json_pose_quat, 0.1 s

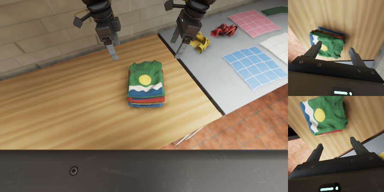R 560 -129 239, -7 24 -97, 100 3 -6, 88. L 553 113 239, -7 -16 -98, 100 3 -7, 88. Base. Head 0 60. Camera 116 0 620, 50 0 -87, 0 -100 0
{"right": {"position": [0.560, -0.129, 0.239], "rotation": [0.109, -0.693, -0.710, -0.062], "gripper": 0.088}, "left": {"position": [0.553, 0.113, 0.239], "rotation": [0.031, 0.691, 0.718, -0.082], "gripper": 0.088}, "base": [0.000, 0.000, 0.000], "head": [0.000, 1.052]}

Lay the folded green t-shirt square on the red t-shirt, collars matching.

{"right": {"position": [0.557, -0.133, 0.243], "rotation": [0.110, -0.693, -0.710, -0.061], "gripper": 0.091}, "left": {"position": [0.549, 0.117, 0.242], "rotation": [0.028, 0.690, 0.718, -0.085], "gripper": 0.091}, "head": [-0.003, 1.051]}
